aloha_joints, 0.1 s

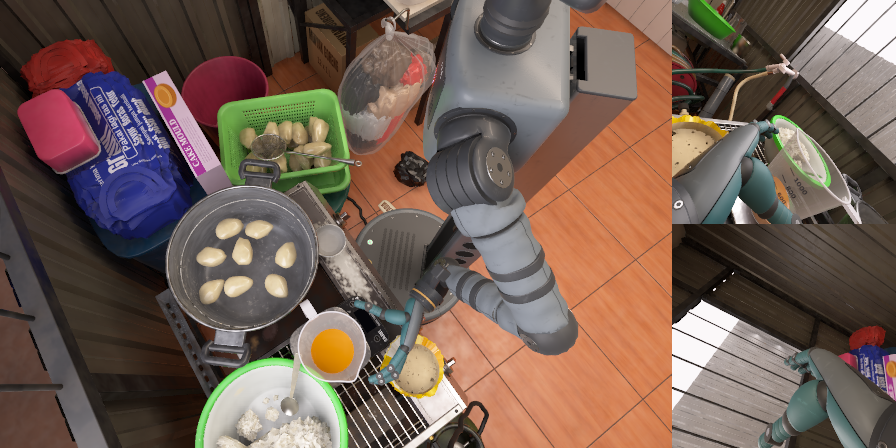R joints 48 45 -23 137 29 -62 142, 469 -83 1339, 50 86 15, 87 -49 -10, 96, tips 15 -12 123, 21 106 124, 4 106 125, -13 107 122, -28 104 102. L joints -54 35 -25 105 100 94 42, 150 386 891, 92 36 -13, 36 -93 0, 96, tips 15 27 115, 21 -120 115, 4 -121 115, -13 -122 112, -29 -118 91. Torso joints 807. Camera 183 470 1750, 7 -34 -94, -98 -20 -1
[-0.938, 0.604, -0.435, 1.834, 1.745, 1.643, 0.736, 1.00, 0.015, 0.027, 0.115, 0.021, -0.120, 0.115, 0.004, -0.121, 0.115, -0.013, -0.122, 0.112, -0.029, -0.118, 0.091, 0.844, 0.794, -0.400, 2.399, 0.500, -1.079, 2.475, 1.00, 0.015, -0.012, 0.123, 0.021, 0.106, 0.124, 0.004, 0.106, 0.125, -0.013, 0.107, 0.122, -0.028, 0.104, 0.102, 0.807]

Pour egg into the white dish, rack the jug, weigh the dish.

[-0.933, 0.600, -0.436, 1.827, 1.747, 1.639, 0.735, 1.00, 0.015, 0.028, 0.114, 0.021, -0.121, 0.114, 0.004, -0.121, 0.116, -0.013, -0.122, 0.112, -0.029, -0.118, 0.091, 0.843, 0.793, -0.400, 2.400, 0.499, -1.079, 2.475, 1.00, 0.015, -0.012, 0.123, 0.021, 0.106, 0.124, 0.004, 0.106, 0.125, -0.013, 0.107, 0.122, -0.028, 0.104, 0.102, 0.807]
